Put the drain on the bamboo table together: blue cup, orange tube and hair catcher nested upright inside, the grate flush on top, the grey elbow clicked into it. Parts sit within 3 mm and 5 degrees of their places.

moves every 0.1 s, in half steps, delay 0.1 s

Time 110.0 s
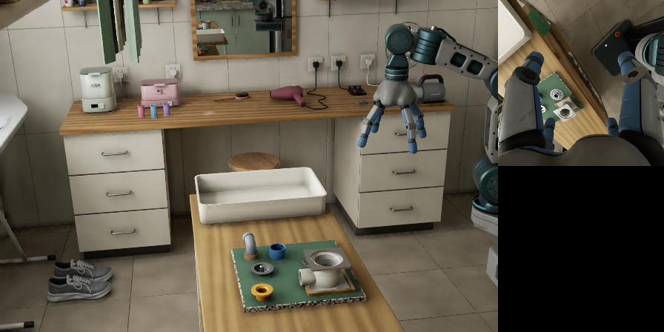C522 R590640643500600500535500406160t500407658i593500658m500593658r407500658e657600631

hold
B505500497
B518500491
B534499483
B544499477
B547499477
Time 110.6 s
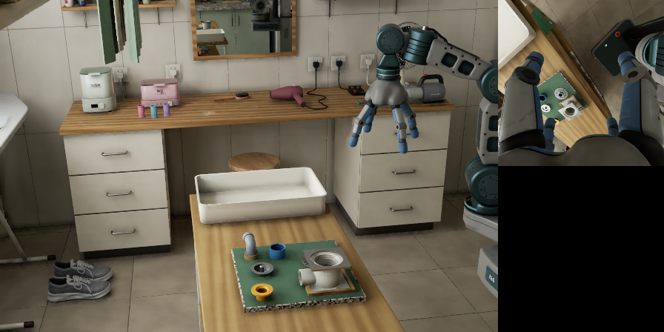C522 R583640643500600500531500405160t500407658i593500658m500593658r407500658e651600629

B541499480
B528500486
B512500495
hold
hold
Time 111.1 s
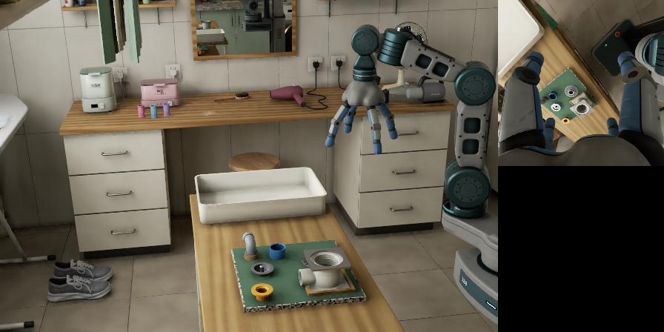C522 R570640644500600500527500404160t500407658i593500658m500593658r407500658e635600626

hold
hold
hold
R492500498t500507500i493500500m500493500r507500500
R478504493500498500500t500512500i488500500m500488500r512500500
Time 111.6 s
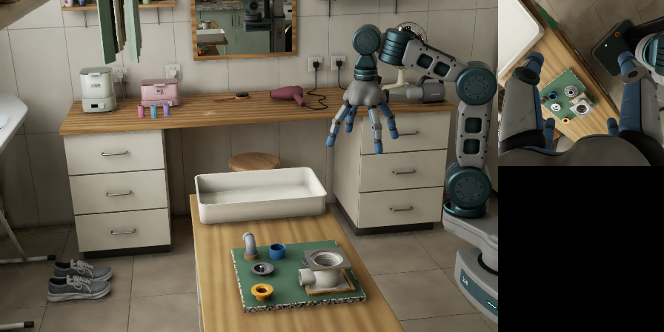C522 R570640644500600500527500404160t500407658i593500658m500593658r407500658e636600626

R459512486t500511500i489500500m500489500r511500500
R443522480500496500500t500511499i489500499m500490499r510500499
R429542475500494500500t500511500i489500500m500489500r511500500
R423560473500492500500t500511500i489500500m500489500r511500500
R425574473500490500500t500512500i488500500m500489500r511500500
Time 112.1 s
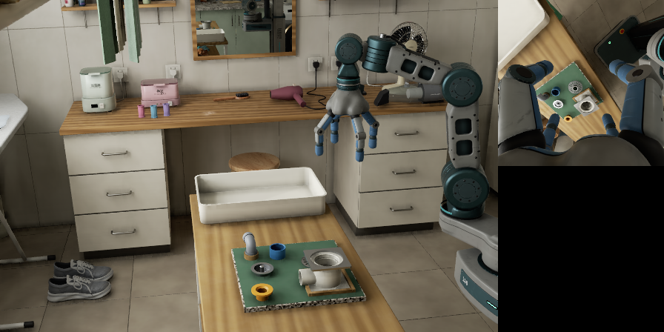C522 R557646639501600500530500405129t500427658i575500658m500575658r425500658e626600626

R427582475500488502500t500511500i489500500m500489500r511500500
R431586475500488502500t500512500i489500500m500489500r511500500
R433588477500488502500t500512500i489500500m500489500r511500500
R433590477500488502500t500512500i489500500m500489500r511500500
R433590477500488502500t500512500i488500500m500488500r512500500
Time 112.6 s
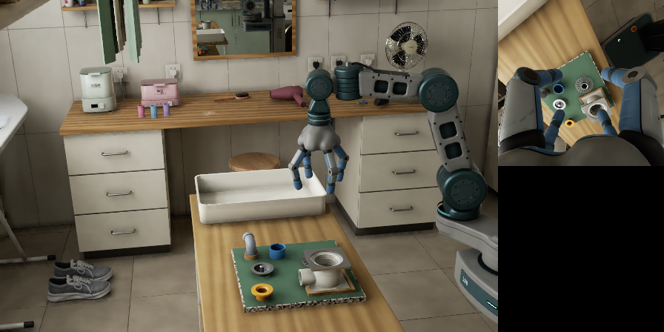C522 R539668633501600500540499408094t500446658i558500658m500559658r441500658e611603625

R433588475500488502500t500512500i488500500m500488500r512500500
R433584475500488502500t500512500i488500500m500488500r512500500
R433576477500490504500t500513500i487500500m500487500r513500500
R437566479500494504500t500513500i487500500m500487500r513500500
R447552482502494502500t500513500i487500500m500487500r513500500
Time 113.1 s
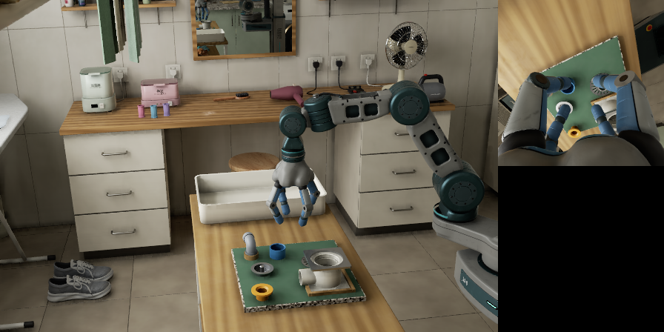C522 R521689627501600499548499412056t500465658i540500658m500541658r459500658e593610623

R457540484t500513500i487500500m500487500r513500500e460532492
R470526489500498502500t500513500i487500500m500487500r513500500
R482514495t500506499i487500499m500487499r513500499
R492506498500498502500t500502499i496500499m500496499r504500499
R498502498t500509496i487500494m500487494r513500494
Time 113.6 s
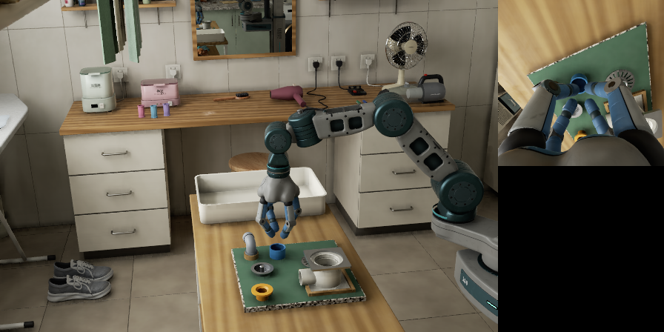C522 R513697624500600500550500414020t500482657i521500658m500521658r478500658e583617621

Rt500502500i495500500m500495500r505500500
Rt500500501i498500501m500498501r502500501
Rm500502502r498500502
Rt500508496i489500494m500489494r511500494
Rt500499500i501500500m500501500r499500500
Rt500504498i494500497m500494497r506500497
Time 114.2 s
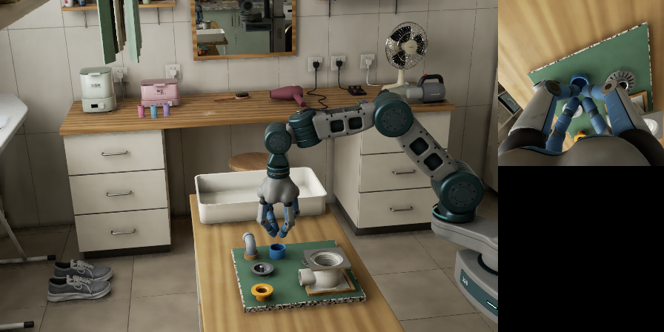C522 R513697624500600500551500414009t500487656i514500656m500514656r485500656e583617621

Ri495500498m500495498r505500498
Rt500507497i489500495m500489495r511500495
Rt500505498i492500496m500492496r508500496
Rt500495502i505500503m500505503r495500503
hold
